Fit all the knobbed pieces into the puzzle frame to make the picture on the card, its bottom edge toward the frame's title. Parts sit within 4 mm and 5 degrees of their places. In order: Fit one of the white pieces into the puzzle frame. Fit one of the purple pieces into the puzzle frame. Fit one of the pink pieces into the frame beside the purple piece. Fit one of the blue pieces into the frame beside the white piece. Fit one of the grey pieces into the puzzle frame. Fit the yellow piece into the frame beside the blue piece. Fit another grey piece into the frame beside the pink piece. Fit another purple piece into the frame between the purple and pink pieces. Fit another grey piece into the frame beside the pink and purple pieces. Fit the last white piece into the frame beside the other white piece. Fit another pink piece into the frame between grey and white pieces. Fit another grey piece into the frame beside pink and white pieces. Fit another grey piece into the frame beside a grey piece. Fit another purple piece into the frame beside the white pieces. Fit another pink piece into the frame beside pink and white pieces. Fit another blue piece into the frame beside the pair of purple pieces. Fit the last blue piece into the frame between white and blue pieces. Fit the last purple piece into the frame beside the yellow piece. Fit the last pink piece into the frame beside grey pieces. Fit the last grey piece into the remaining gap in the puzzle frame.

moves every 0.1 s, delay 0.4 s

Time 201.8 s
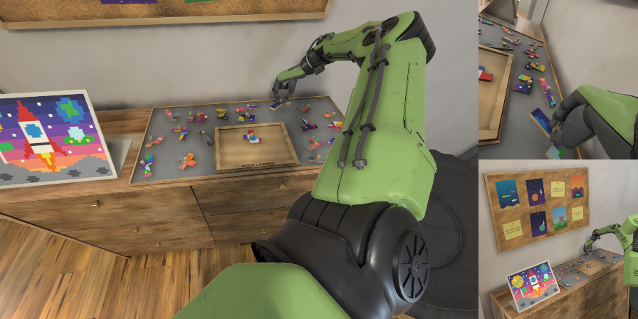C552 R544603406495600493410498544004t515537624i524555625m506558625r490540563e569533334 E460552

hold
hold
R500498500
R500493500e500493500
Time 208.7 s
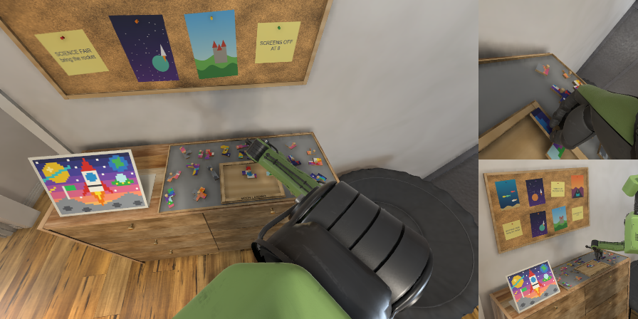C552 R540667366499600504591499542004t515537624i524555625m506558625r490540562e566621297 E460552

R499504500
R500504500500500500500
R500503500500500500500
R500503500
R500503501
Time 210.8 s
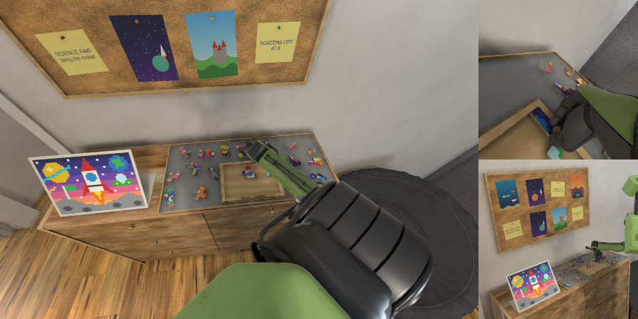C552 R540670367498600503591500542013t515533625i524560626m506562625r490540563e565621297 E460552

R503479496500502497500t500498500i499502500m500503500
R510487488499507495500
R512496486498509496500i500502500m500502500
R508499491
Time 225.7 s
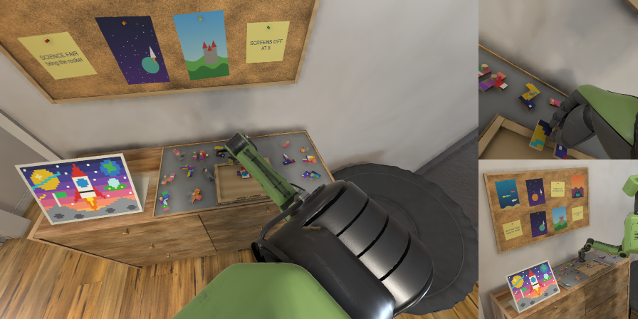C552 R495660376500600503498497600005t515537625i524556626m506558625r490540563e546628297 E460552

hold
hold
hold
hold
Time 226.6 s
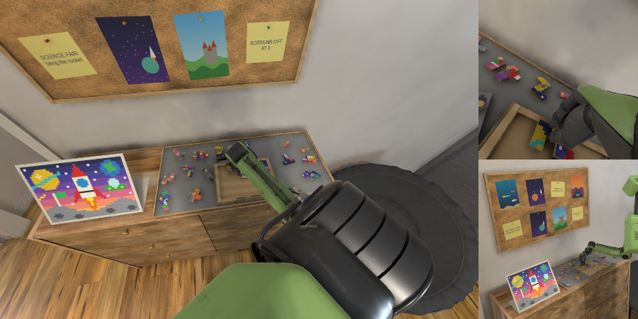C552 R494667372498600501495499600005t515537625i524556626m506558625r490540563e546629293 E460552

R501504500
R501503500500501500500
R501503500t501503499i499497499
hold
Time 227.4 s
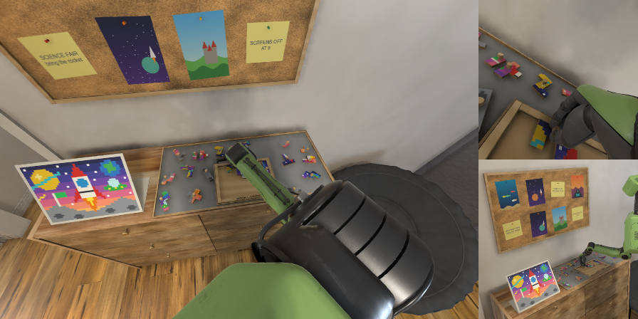C552 R494669372498600499496501600005t515537625i524556626m506558625r490540563e545630293 E460552

Rt500501500i500501500m500501500
Rt500499500i500502500m500502500
Rt500497500i500503500m500503500
Rt500496500i500504500m500504500
Rt500496500
R500500500i500503499m500499500r500500501
Rt500499499m500499500r500500502
Rt500500499r500500503
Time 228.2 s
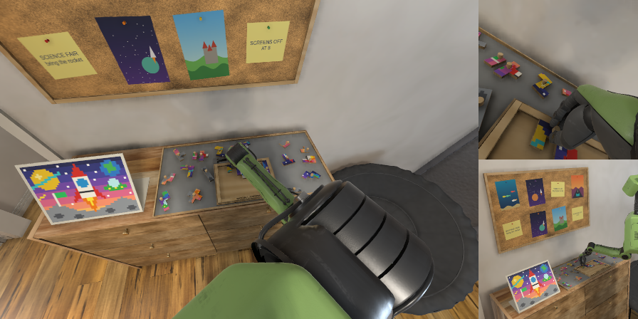C552 R494669372498600499496501600009t515535625i524558626m506560625r490540563e545630293 E460552

Ri499500500
R500493500i500499500
R500482500501500499500i500499500
R505480509501503498500t500498500i500502500m500502500
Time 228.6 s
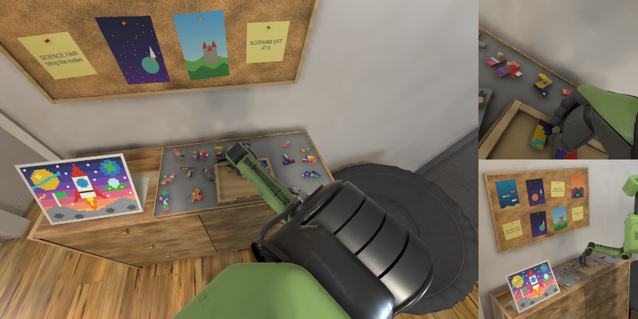C552 R494669372498600499496501600014t515532625i524561625m506561625r490540564e545630293 E460552

R513489526500508498500
R522498542500513498500m500502500
R530501551500516499500
R536500553500518499500
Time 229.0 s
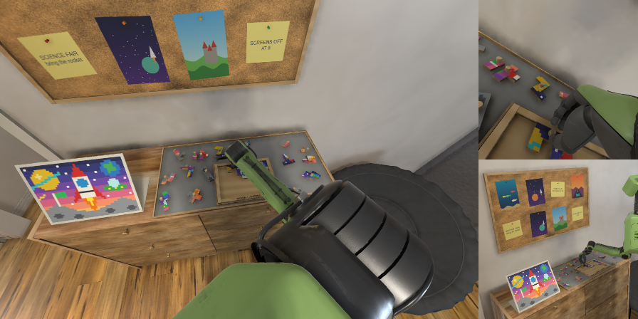C552 R494665373499600500496499600014t515532624i524561625m506561625r490540566e546629294 E460552

R540498552500518500500
R539496545501516500500
R534495535501513500500
R524496521501509501500
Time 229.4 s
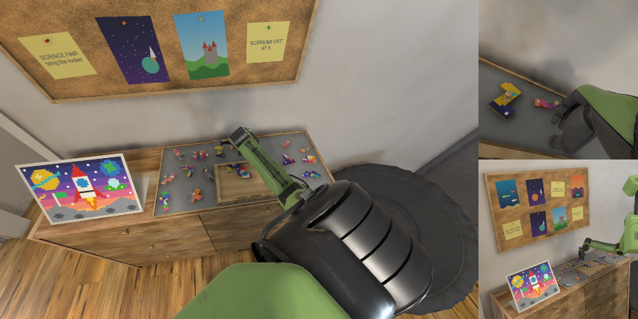C552 R504664391501600500516500599018t515530624i524563625m506563625r490540566e544624305 E460552

R512498509
R504499501501501500500
hold
hold
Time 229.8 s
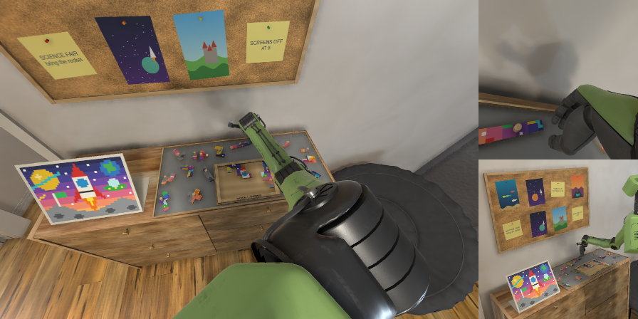C552 R519663408501600499537500593018t515530624i524563625m506563625r490540566e541615317 E460552

hold
B500500501
B500500508
B500500521
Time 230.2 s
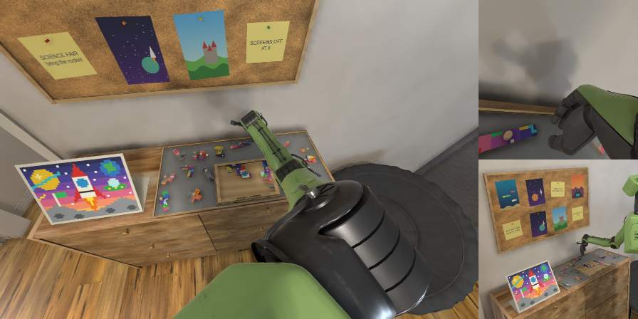C552 R520662410501600501539499592018t515530624i524563625m506563625r490540566e542613319 E460552

R498500500 B500500536
B500500549
B500500560
R498499499 B500500568
R499499499500499500500 B500500572
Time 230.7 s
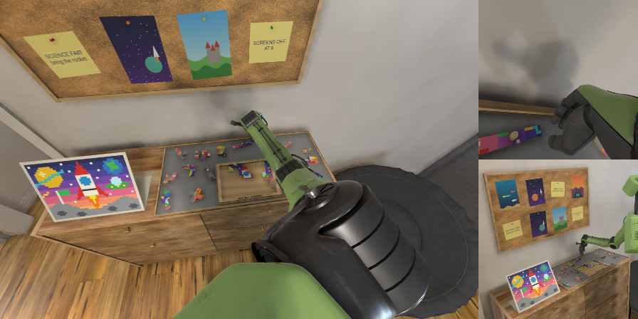C552 R520662410501600501539499592018t515530624i524563625m506563625r490540566e541613319 E460552

B500500574
R500500500500500500500 B500500572
B500500567
B500500559
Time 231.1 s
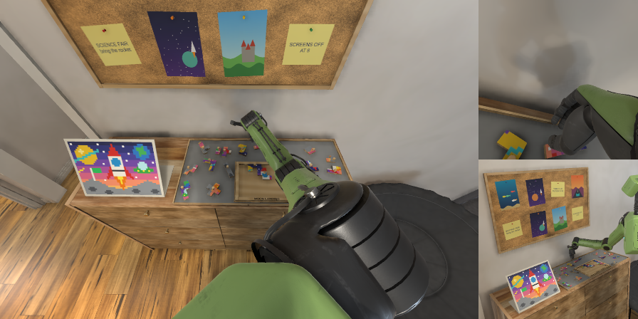C552 R520662410501600500539499592018t515530624i524563625m506563625r490540566e542613319 E460552

B500500549
R501500499 B500500535
B500500520
R502500500
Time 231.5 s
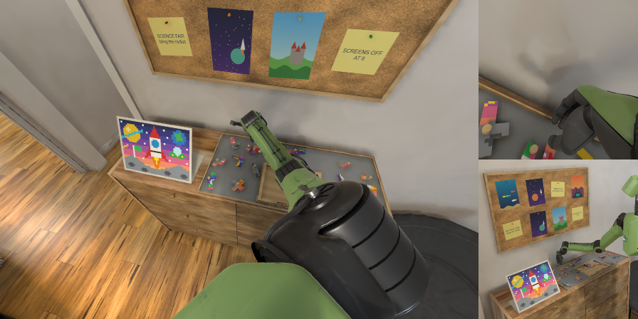C552 R520662410501600500539499592018t515530624i524563625m506563625r490540566e542613319 E460552

R502500500
hold
R500500500500500500500
hold
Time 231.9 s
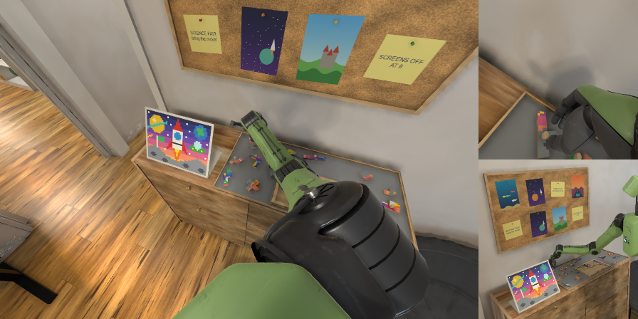C552 R520662409501600500539499592018t515530624i524563625m506563625r490540566e542613319 E460552

hold
hold
R500501500
R500502500
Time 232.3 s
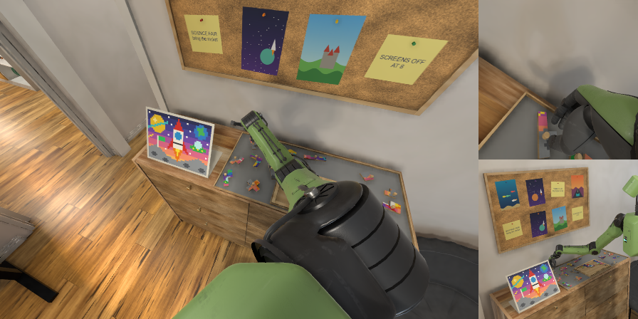C552 R520663410501600501539499592018t515530624i524563625m506563625r490540566e542613319 E460552

hold
hold
R499501499
R498507500500500501500
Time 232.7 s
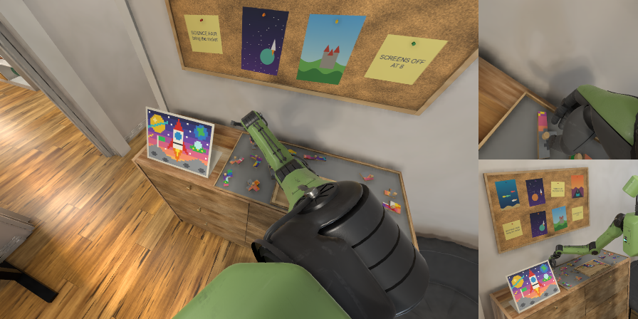C552 R520663410501600500539499592018t515530624i524563625m506563625r490540566e542613319 E460552

R497513500499500501500
R497514500499500501500
R498513500500500501500t500503500i500498500m500498500
R500510500500500501500i500499500m500499500r500500499
R501507500t500502500i500498500m500498500r500499500
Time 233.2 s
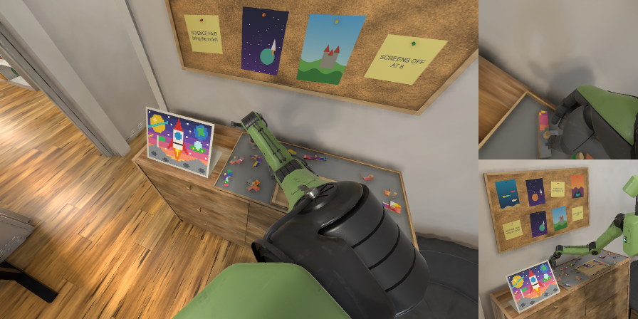C552 R520664410500600500539499592018t515530624i524563625m506563625r490540566e541614319 E460552

R500503500t500502500r500500499
Rt500499500i500501500m500501500r500500501
Rt500502500i500499500m500499500r500500499
Rt500502500i500497500m500497500r500500501
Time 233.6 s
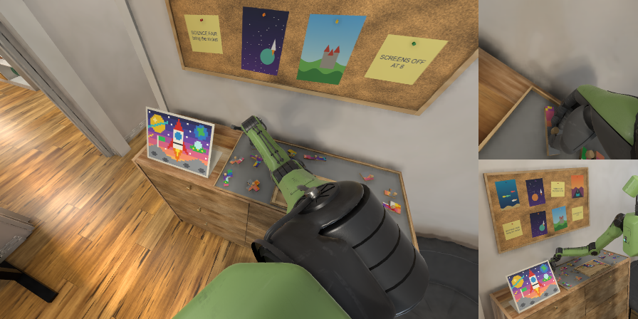C552 R520670410499600499539501592015t515532624i524562625m506562625r490540566e540614319 E460552

R500500500t500504500i500495500m500495500
Rt500504500i500495500m500495500
R500500500t500504500i500495500m500495500
Rt500499500i500495500m500500499
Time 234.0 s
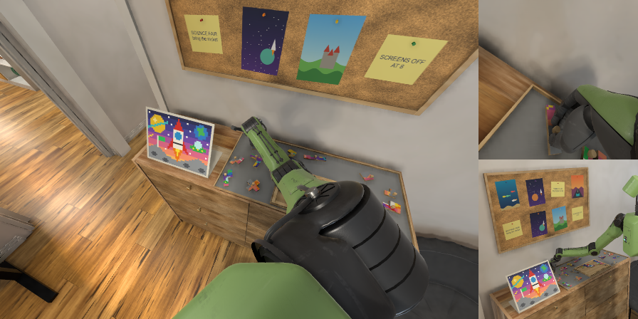C552 R519671410498600499538501592013t515534624i524561625m506561625r490540565e539614319 E460552

Rt500503499i500499499m500499499r500500499
Rr500500498
Rr500500497
hold
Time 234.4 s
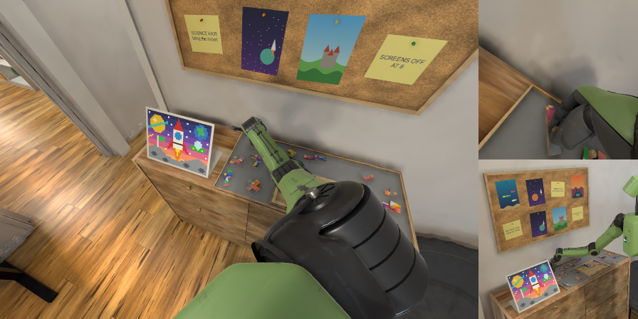C552 R519671410498600499538501592005t515536625i524556626m506557626r490540566e539614319 E460552

Rr500501498
hold
R500497500
R500493500
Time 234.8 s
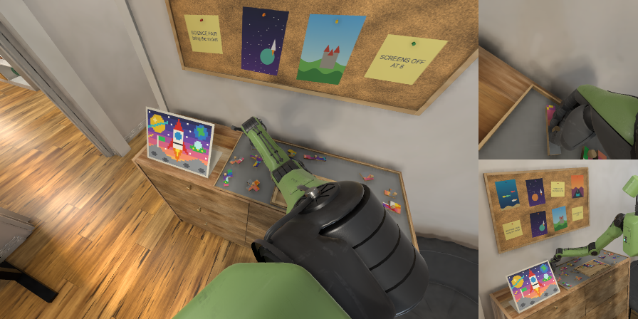C552 R520671410498600499538501592005t515536624i524556625m506557625r490540564e539614319 E460552

R500484500501500499500
R499473500501500498500
R502474490501502498500
R507487474501506498500
R513498458501509499500
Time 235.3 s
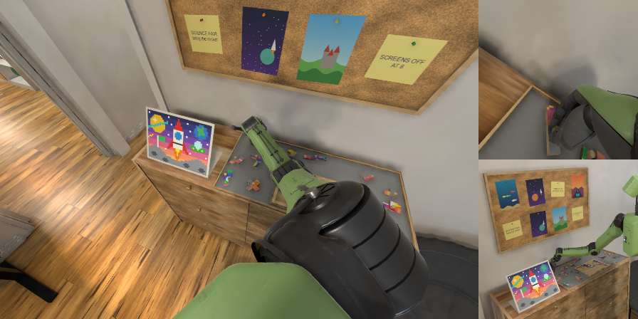C552 R520670410499600499539501592005t515537624i524557625m506557625r490541562e540614319 E460552

R516500449501510500500
R517500444501510500500
R517500443501510500500
R516501443501510500500
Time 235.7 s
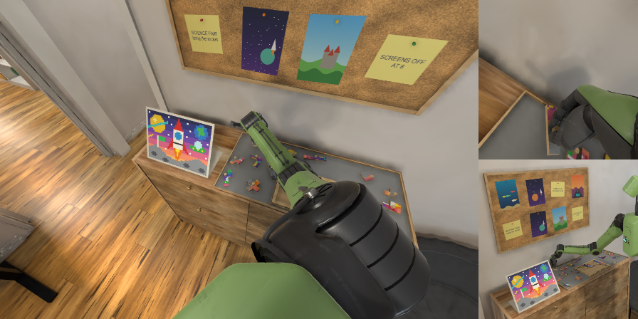C552 R521661405501600501542499591005t515537624i524557625m506557625r490541562e546615316 E460552

R517501444501510500500
R518501444500510500500
R519501444500510500500
R520501444500510500500
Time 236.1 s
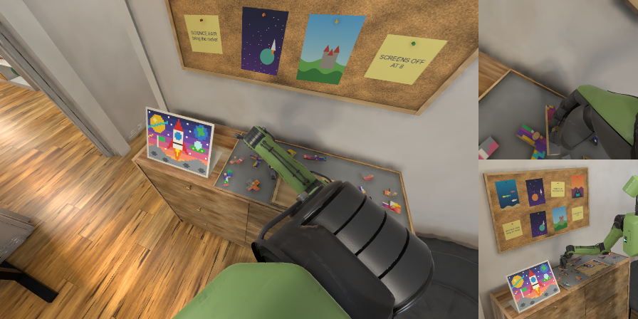C552 R528660382502600504555496584005t515537624i524557625m506557625r490541562e562619303 E460552

R520500445500509500500
R518499450500508500500
R515498460499507499500
R510499474499505499500
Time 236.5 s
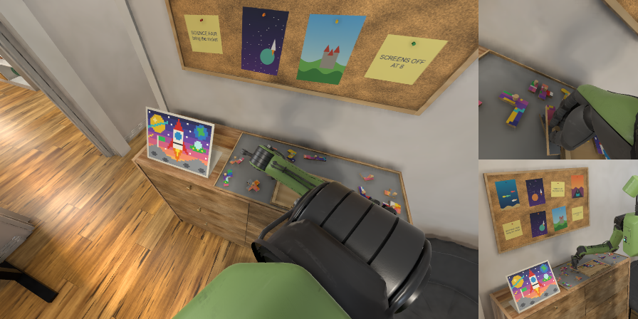C552 R536660359502600505566495575005t515537624i524557625m506557625r490541562e577616291 E460552

R504501489
R500501497
hold
hold
